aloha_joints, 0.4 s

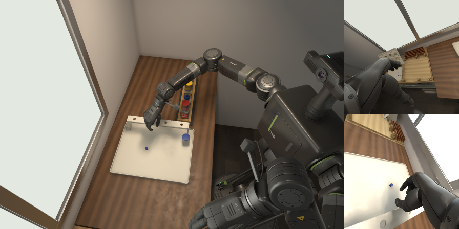R joints 68 68 -79 91 87 -44 -8, 512 -366 136, 0 0 -100, 89 46 0, 14, tips 15 27 124, 15 67 125, 6 44 74, -10 40 66, -21 39 59. L joints 109 39 -53 87 73 -113 40, 480 234 560, 0 0 -100, -100 0 0, 96, tips 15 12 123, 21 -106 124, 4 -106 125, -13 -107 122, -28 -104 102. Torso joints 351. Base. Camera 618 339 1154, -17 -59 -79, -96 28 0
[1.905, 0.672, -0.930, 1.511, 1.271, -1.980, 0.693, 1.00, 0.015, 0.012, 0.123, 0.021, -0.106, 0.124, 0.004, -0.106, 0.125, -0.013, -0.107, 0.122, -0.028, -0.104, 0.102, 1.192, 1.195, -1.371, 1.582, 1.518, -0.771, -0.142, 0.14, 0.015, 0.027, 0.124, 0.015, 0.067, 0.125, 0.006, 0.044, 0.074, -0.010, 0.040, 0.066, -0.021, 0.039, 0.059, 0.351, 0.000, 0.000, 0.000]

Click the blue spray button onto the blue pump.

[1.905, 0.673, -0.929, 1.513, 1.273, -1.981, 0.694, 1.00, 0.015, 0.012, 0.123, 0.021, -0.106, 0.124, 0.004, -0.106, 0.125, -0.013, -0.107, 0.122, -0.028, -0.104, 0.102, 1.133, 0.956, -1.378, 1.333, 1.481, -0.700, -0.200, 0.17, 0.015, 0.025, 0.125, 0.015, 0.070, 0.125, 0.006, 0.044, 0.074, -0.010, 0.040, 0.066, -0.021, 0.039, 0.060, 0.351, 0.000, 0.000, 0.000]
